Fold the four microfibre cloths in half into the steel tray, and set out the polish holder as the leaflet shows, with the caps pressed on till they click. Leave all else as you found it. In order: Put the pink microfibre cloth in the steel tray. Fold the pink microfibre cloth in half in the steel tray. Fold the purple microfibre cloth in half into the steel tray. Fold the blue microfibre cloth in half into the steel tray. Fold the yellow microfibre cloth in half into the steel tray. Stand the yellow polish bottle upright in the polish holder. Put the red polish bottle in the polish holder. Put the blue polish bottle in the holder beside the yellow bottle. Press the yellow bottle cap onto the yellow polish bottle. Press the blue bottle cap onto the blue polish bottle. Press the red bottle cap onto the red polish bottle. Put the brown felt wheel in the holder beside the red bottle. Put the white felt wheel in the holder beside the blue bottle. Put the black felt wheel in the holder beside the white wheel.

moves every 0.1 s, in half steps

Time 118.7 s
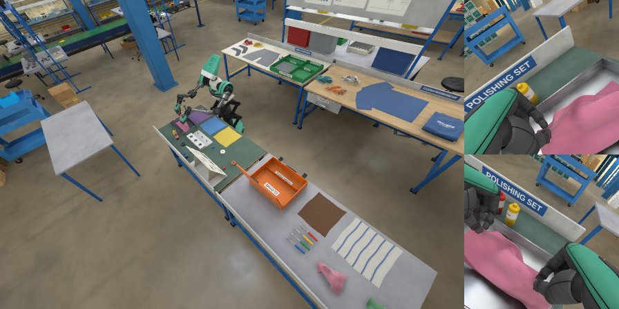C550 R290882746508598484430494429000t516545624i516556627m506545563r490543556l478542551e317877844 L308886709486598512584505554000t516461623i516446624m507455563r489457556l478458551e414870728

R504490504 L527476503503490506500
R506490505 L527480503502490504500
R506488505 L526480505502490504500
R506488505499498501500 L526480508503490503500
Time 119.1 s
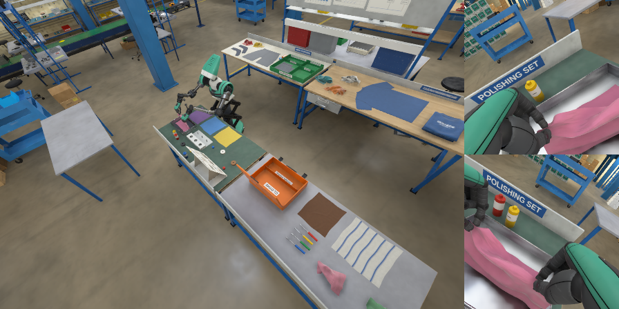C550 R291880747508598483430493429000t516545624i516556627m506545563r490543556l478542551e317877845 L313882710481598512579508561000t516461623i516446624m507455563r489457556l478458551e419872727

R504488507 L526480511501492501500
R506488508499500501500 L526480511499492501500
R509488508 L526480513500492503500
R509488508499500501500 L527482515500492503500
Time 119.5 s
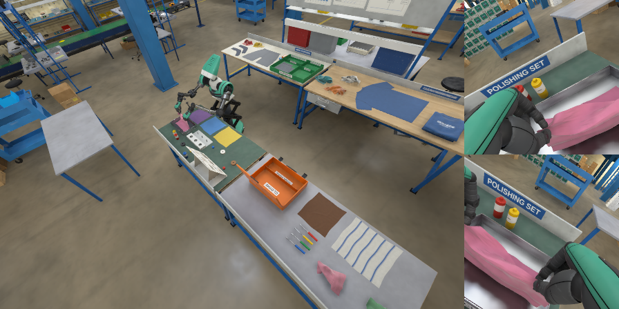C550 R292878748507598482430491429000t516545624i516556627m506545563r490543556l478542551e317877846 L319878712479597511575509566000t516461623i516446624m507455563r489457556l478458551e422874726

R510488510 L527482512499494501500
R509488511499500501500 L526484513499494501500
R509490508499500501500 L525486515500494500500e515502492
R507492507499500501500 L519488512500494500500
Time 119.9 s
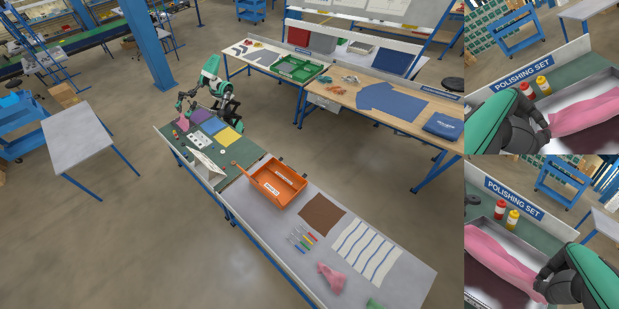C550 R294876750506598480431490429000t516544624i516556627m506545563r490543556l478542551e317877848 L324874715477597509571511569000t516461623i516446624m507455563r489457556l478458551e426875725

R504494504 L512492508
hold
L501498501500500500500
hold
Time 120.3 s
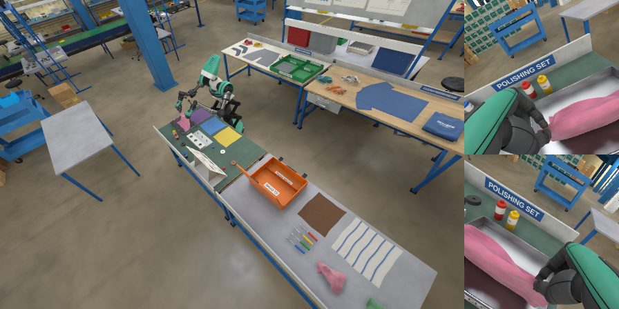C550 R294875750505598480431489429000t516544624i516556627m506545563r490543556l478542551e316877848 L325874716477597509571511570000t516461623i516446624m507455563r489457556l478458551e427875725

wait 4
R504502504 L503502503
R507504507 L506506505
R512510511 L510512510
R515514514 L510516512
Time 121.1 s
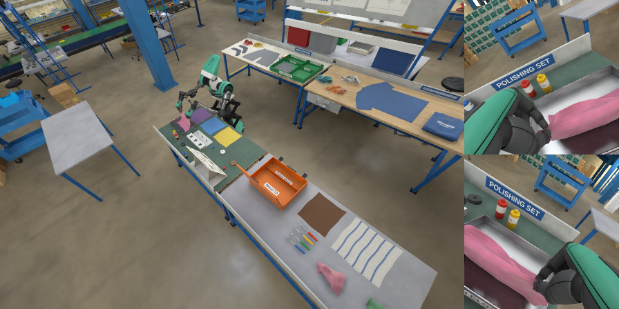C550 R296876752505598480431489429000t516544624i516556627m506545563r490543556l478542551e317878850 L326875717477597509571511570000t516461623i516446624m507455563r489457556l478458551e428876725

R515518514 L510518512
R513520512 L509520508
R510524510 L506522505
R507526507 L503524503
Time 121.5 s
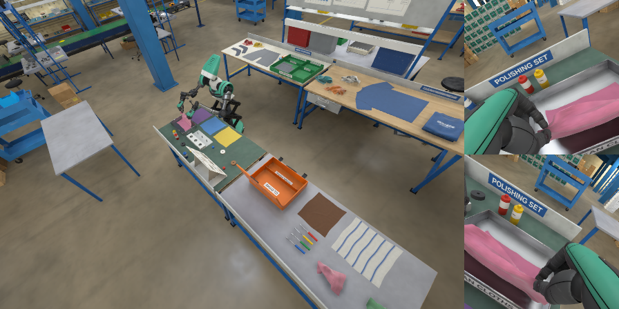C550 R298881754505598480431489429000t515545624i516556627m506545563r490543556l478542551e319881854 L328880719477597509571511570000t516461623i516446624m507455563r489457556l478458551e431879726

R506526505 L500524500
R503524503 L500524500
R499522499503500500500 L496520496501500499500
R493520493 L491518492
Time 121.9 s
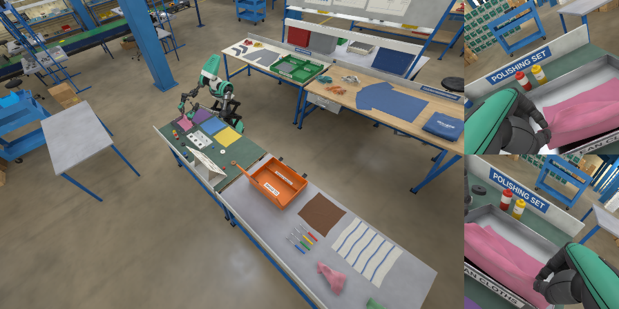C550 R299886755505598481431490429000t515545624i516556627m506545563r490543556l478542551e320883856 L328885718477597509571510570000t516461623i516446624m507455563r489457556l478458551e432881727

R485516486501500499500 L485516486501500499500
R483514484 L481516482501500499500
R480514481501500499500 L478514482501500499500
R478514482501500499500 L478514482501500499500
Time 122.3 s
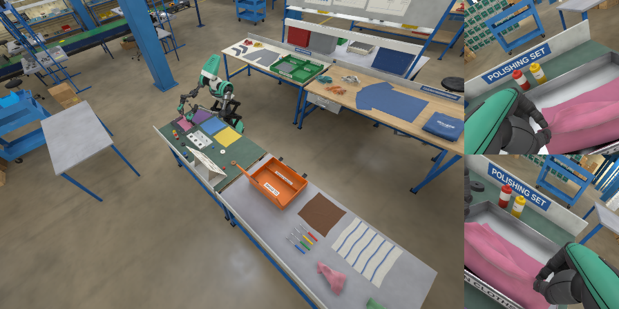C550 R295890751507598482431492429000t515545624i516556627m506545563r490543556l478542551e320883853 L324888715479597510571508570000t516461623i516446624m507455563r489457556l478458551e430880728

R481514482501500499500 L480514481501500499500
R483514484501500499500 L481514482501500499500
R484514485501500499500 L483514484501500499500
R484514485501500499500 L484516485
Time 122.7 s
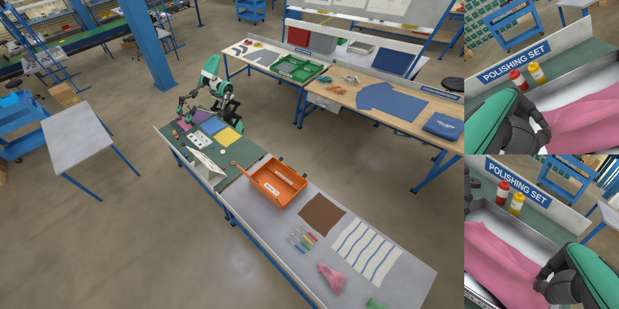C550 R291893748508598484430494428000t515545624i516556627m506545563r490543556l478542551e320882850 L319891711480597512571506570000t516461623i516446624m507455563r489457556l478458551e426879728

R484516485501500499500 L484516485501500499500
R483516486 L484516485
R484516488501502499500 L484516485501500499500
R485516486 L484516485501498499500
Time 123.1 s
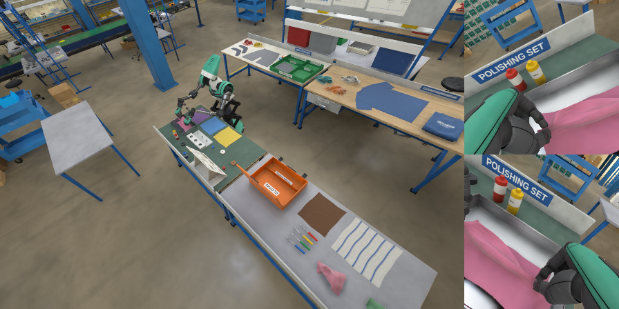C550 R288897745509598485430496429000t515545624i516556627m506545563r490543556l478542551e320881847 L316895708481597513571504570000t516461623i516446624m507455563r489457556l478458551e423878729

R484516485501500499500 L483516486
R483516486 L483518486501500499500
R483516486501500499500 L484518485503500497500
R485518486503500497500 L485516486
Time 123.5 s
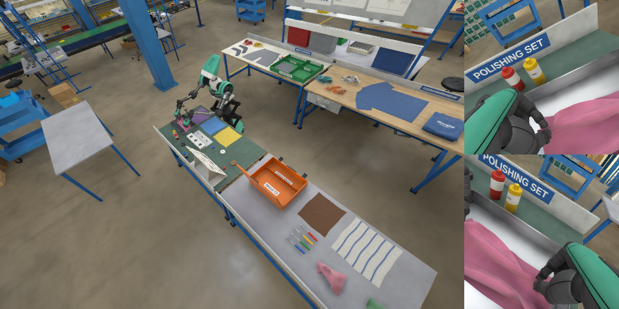C550 R284901742511598486430497429000t515545624i516557627m506545563r490543556l478542551e320880843 L312899705483597514571502570000t516461623i516446624m507455563r489457556l478458551e419877730

R485516486 L485516486503500500500
R485514486501500499500 L487518488
R490512490 L490512490501500499500
R494508495 L494506495
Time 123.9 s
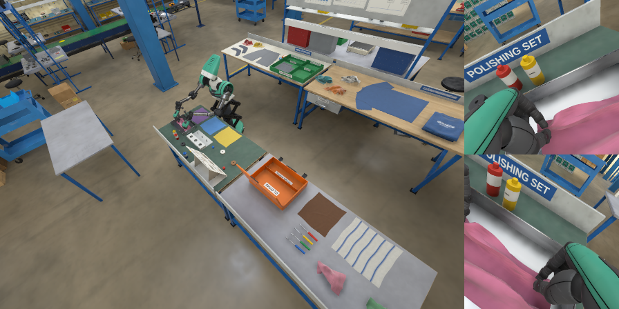C550 R281904739512598488430500428000t515545624i516557627m506545563r490543556l478542551e320879840 L309903702484597516571500570000t516461623i516446624m507455563r489457556l478458551e416875730

R497502497 L497502497
hold
hold
R501494501 L501492501
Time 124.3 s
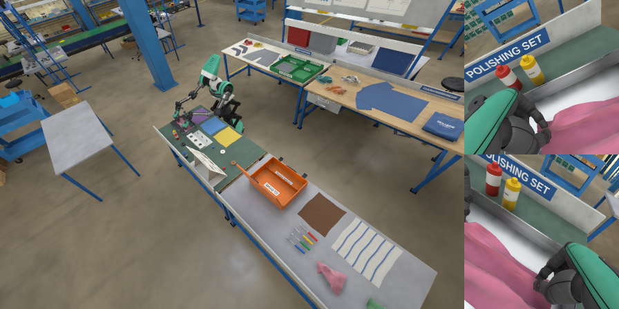C550 R281904739512598487430499428000t515545624i516557627m506545563r490543556l478542551e320879839 L309903702484597516571500570000t516461623i516446624m507455563r489457556l478458551e416875731

R501486501 L504484501499500501500
R503472503499500501500 L507470504497500503500
R504460504497500503500 L510462507497500503500
R504454507496500504500 L509454508497500503500
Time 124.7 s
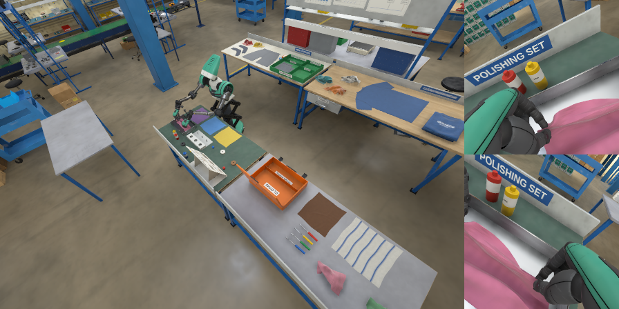C550 R282898739511598486430497428000t515545624i516557627m506545563r490543556l478542551e320878840 L310897703482597514571503570000t516461623i516446624m507455563r489457556l478458551e417875730

R504452504496500504500 L509452508497500503500e509490487
R503452503497500503500 L507450507496500504500
R503452503497500503500 L509452505496500504500
R503452503497500503500 L506450503496500504500
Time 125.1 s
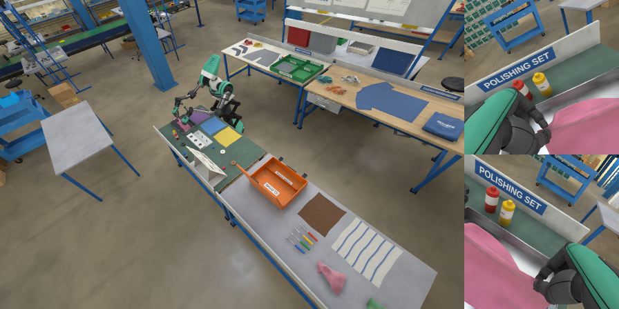C550 R282888740508598483430494429000t515545624i516556627m506545563r490543556l478542551e318876840 L312886704479597511571507570000t516461623i516446624m507455563r489457556l478458551e419873727

R501452501496500504500e489482500 L503450503497500503500
R501452501496500504500 L501450501496500504500
R501450501495500506500 L501452501495500506500
R500452500495500506500 L503452500495500506500
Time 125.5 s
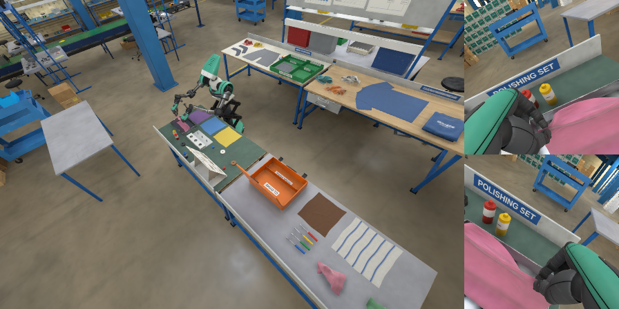C550 R282877740504598480430488429000t515545624i516557627m506545563r490543556l478542551e316873840 L312876704475597508570512570000t516461623i516446624m507455563r489457556l478458551e418870726

R499452499495500506500 L500450500495500506500
R499452499495500506500 L500452500493500504500
R499452499495500506500 L500452500495500506500
R499450499493500504500 L500450500495500506500
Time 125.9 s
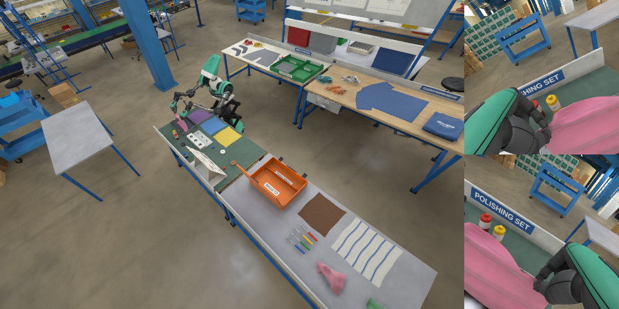C550 R281867739500597476431483430000t515545624i516557627m506545563r490543556l478542551e315870839 L312865704471596504570518569000t516461623i516446624m507455563r489457556l478458551e417868725

R497450497493500504500 L499450499495500506500
R496452496495500506500 L497450497495500506500
R494452497495500506500 L497452497495500506500
R494454497495500506500 L497454497495500506500
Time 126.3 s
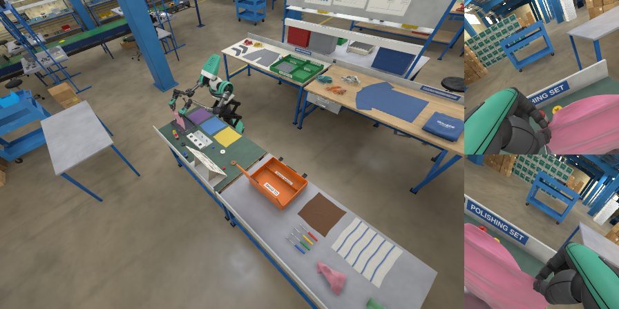C550 R280857738496596471432477431000t515545624i516557627m506545563r490543556l478542551e313867837 L311855703467595500569524569000t516461623i516446624m507455563r489457556l478458551e415864724

R496456496495500506500 L496456496495500506500
R497466497496500504500 L496466496
R497478497497500503500 L497478497497500503500
R499490499
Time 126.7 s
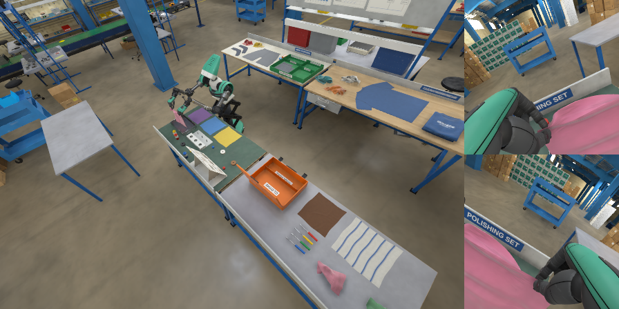C550 R279851737494595469432473431000t515545624i516557627m506545563r490543556l478542551e313864835 L310849702465594497568528568000t516461623i516446624m507455563r489457556l478458551e414861723

hold
hold
hold
hold
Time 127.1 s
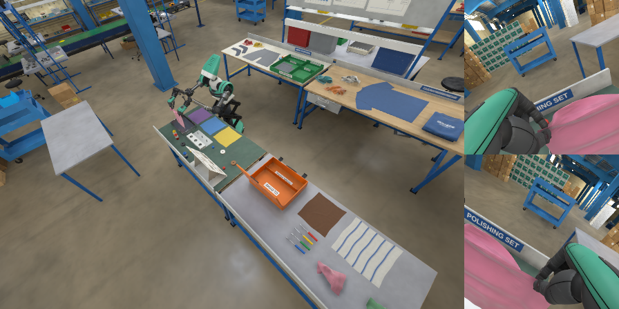C550 R279850737494595469432473431000t515545624i516557627m506545563r490543556l478542551e313864835 L310849702465594497568528568000t516461623i516446624m507455563r489457556l478458551e414861723

hold
hold
hold
hold
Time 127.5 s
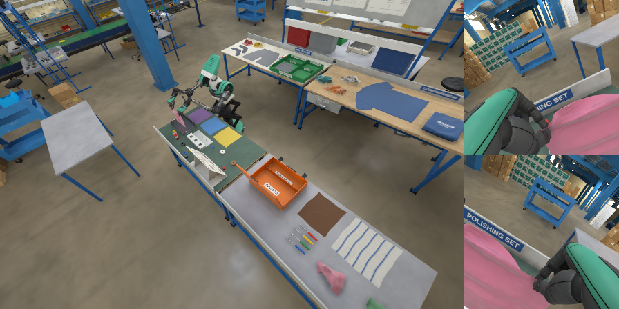C550 R279850737494595469432473431000t515545624i516557627m506545563r490543556l478542551e313864835 L310849702465594497568528568000t516461623i516446624m507455563r489457556l478458551e414861723

hold
hold
hold
hold
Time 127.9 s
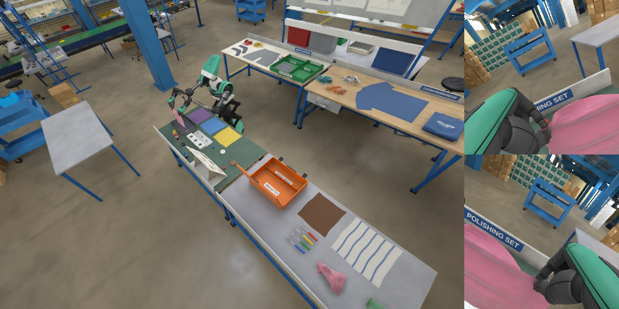C550 R279850737494595469432473431000t515545624i516557627m506545563r490543556l478542551e313864835 L310849702465594497568528568000t516461623i516446624m507455563r489457556l478458551e414861723

hold
hold
hold
hold
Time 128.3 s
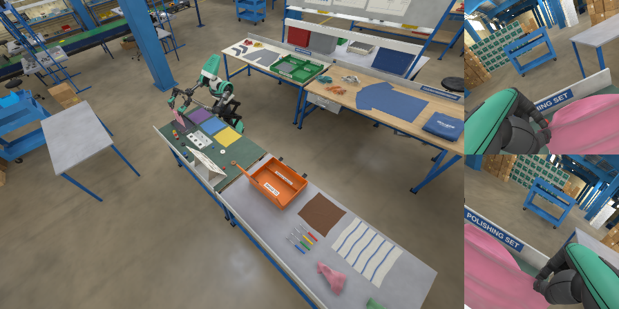C550 R279850737494595469432473431000t515545624i516557627m506545563r490543556l478542551e313864835 L310849702465594497568528568000t516461623i516446624m507455563r489457556l478458551e414861723

hold
hold
hold
hold
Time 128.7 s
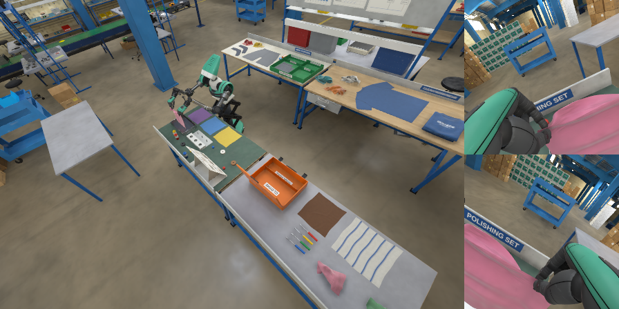C550 R279850737494595469432473431000t515545624i516557627m506545563r490543556l478542551e313864835 L310849702465594497568528568000t516461623i516446624m507455563r489457556l478458551e414861723

R496500496 L497498494
R490500488 L490498488
R481500479 L482500481
R475502474 L475504474
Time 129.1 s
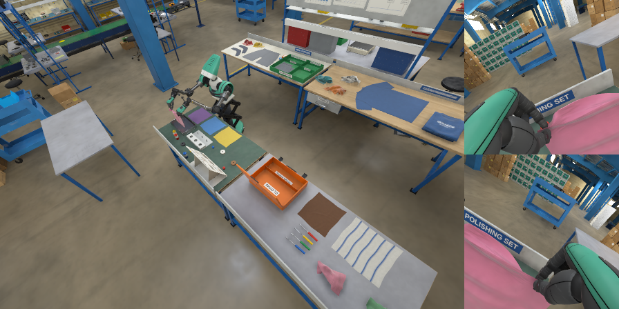C550 R276851734494595469432473431000t515545624i516557627m506545563r490543556l478542551e313862833 L308849699465594497568528568000t516461623i516446624m507455563r489457556l478458551e412859724

R475504471 L474506473
R478506474499498501500 L477506475
R482508481 L482508481
R485508486 L488510486499502499500
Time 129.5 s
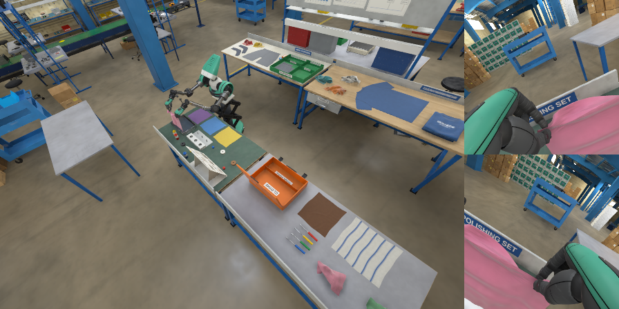C550 R272852729494595469433473431000t515545624i516557627m506545563r490543556l478542551e313860829 L303851694465594497568527568000t516461623i516446624m507455563r489457556l478458551e409857725

R490514490 L491516492
R494522495501500499500 L494522495501500499500
R500526500 L499526499
R504526504501500499500 L506524503501500499500
